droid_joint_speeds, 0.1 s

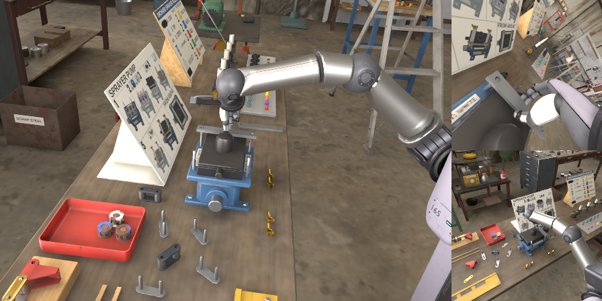R joints 134 12 -2 57 -45 -87 106, 549 -365 159, -4 -1 -100, -34 -94 3, 19, tips 12 23 104, 19 54 105, 5 54 105, -8 36 46. Torso joints 696. Base. Camera 806 553 677, -23 -82 -52, -97 22 8

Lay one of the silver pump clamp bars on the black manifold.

[-0.02, 0.01, 0.00, 0.02, 0.00, 0.03, 0.02, 0.95, 0.000, 0.000, 0.000, 0.000, 0.000, 0.000, 0.000, 0.000, 0.000, 0.000, 0.000, 0.000, 0.000, 0.000, 0.000, 0.00]
